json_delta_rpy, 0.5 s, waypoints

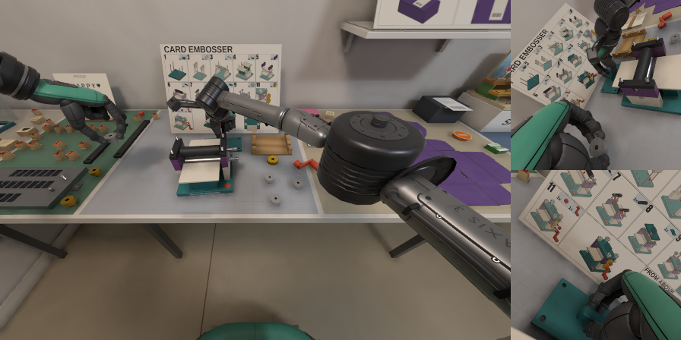R 695 119 29, -1 0 -100, 100 6 -1, 10, tips 15 33 125, 25 58 125, 6 58 126, -10 40 60, -21 40 54. L 539 344 151, -1 0 -100, -80 60 0, 19, tips 15 -29 124, 24 -61 125, 6 -63 125, -10 -43 56, -22 -42 51. Base. Head 0 32. Camera 198 0 388, 69 0 -72, 0 -100 0

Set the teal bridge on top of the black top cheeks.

{"right": {"position": {"x": -2.7, "y": -0.9, "z": 77.6}, "rotation": {"roll": 0.6, "pitch": -1.0, "yaw": 0.0}, "grip": 0.00, "thumb": {"thumb_x": 2.8, "thumb_y": 28.8, "thumb_z": -12.5}, "index": {"index_x": -3.2, "index_y": -13.3, "index_z": -5.6}, "middle": {"middle_x": -0.9, "middle_y": -14.9, "middle_z": -7.8}, "ring": {"ring_x": -0.5, "ring_y": 1.4, "ring_z": -3.2}, "little": {"little_x": -0.1, "little_y": 1.4, "little_z": -2.6}}, "left": {"position": {"x": -0.1, "y": -0.1, "z": 0.1}, "grip": 0.04, "thumb": {"thumb_x": 0.3, "thumb_y": -16.2, "thumb_z": -5.0}, "index": {"index_x": -1.0, "index_y": 6.1, "index_z": -2.0}, "middle": {"middle_x": -0.4, "middle_y": 10.6, "middle_z": -4.6}, "ring": {"ring_x": -0.1, "ring_y": -0.3, "ring_z": -0.2}, "little": {"little_x": 0.4, "little_y": 0.0, "little_z": 0.0}}, "base": {"forward": 0.0, "left": 0.1, "turn_left": 0.0}, "head": {"pan": 0.1, "tilt": 0.0}}
